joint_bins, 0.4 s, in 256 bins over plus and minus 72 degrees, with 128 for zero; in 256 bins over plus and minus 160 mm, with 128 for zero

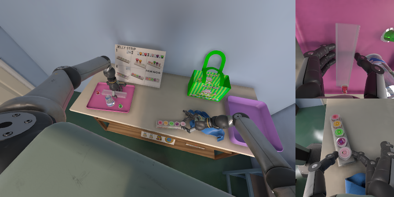R joints 34 29 -46 62 -70 6 90, 499 -86 36, -9 75 -65, 99 10 -1, 29, tips 0 -24 144, 23 92 138, 0 22 146, -23 91 138. L joints 58 44 -77 43 -67 -8 97, 564 480 25, 0 -1 -100, -98 -20 0, 47, tips 0 34 145, 23 -31 147, 0 -32 147, -23 -31 147. Torso joints 834. Base. Head 22 55. Camera 122 28 789, 53 21 -82, 38 -93 0

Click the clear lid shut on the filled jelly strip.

128 128 128 129 128 128 129 93 128 127 128 128 132 125 128 129 128 128 133 124 128 130 129 131 127 127 129 61 128 115 123 128 134 126 128 134 126 128 134 126 128 128 128 128 128 128
